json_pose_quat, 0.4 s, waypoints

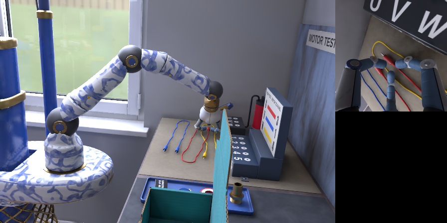R 596 280 17, 2 57 -82, -4 -82 -57, 22, tips 0 -19 133, 16 9 133, -16 9 133. Base. Camera 530 -1001 496, -9 95 -31, 99 11 6
{"arm": {"position": [0.596, 0.280, 0.017], "rotation": [0.300, -0.954, 0.022, -0.003], "gripper": 0.022, "thumb": [0.000, -0.019, 0.133], "index": [0.016, 0.009, 0.133], "middle": [-0.016, 0.009, 0.133]}, "base": [0.000, 0.000, 0.000]}

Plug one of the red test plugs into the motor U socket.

{"arm": {"position": [0.599, 0.288, 0.011], "rotation": [0.301, -0.954, 0.020, -0.003], "gripper": 0.021, "thumb": [0.000, -0.020, 0.132], "index": [0.016, 0.010, 0.132], "middle": [-0.016, 0.010, 0.132]}}
